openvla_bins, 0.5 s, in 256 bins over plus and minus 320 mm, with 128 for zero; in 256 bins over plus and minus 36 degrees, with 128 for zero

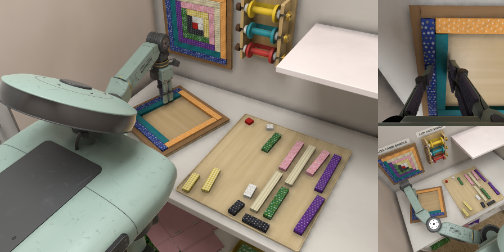R -101 -126 1585, 6 78 63, 61 47 -64, 33. Base. Camera 939, -6 -77 -63

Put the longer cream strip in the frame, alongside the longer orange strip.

150 131 109 128 124 124 70 128 128 128
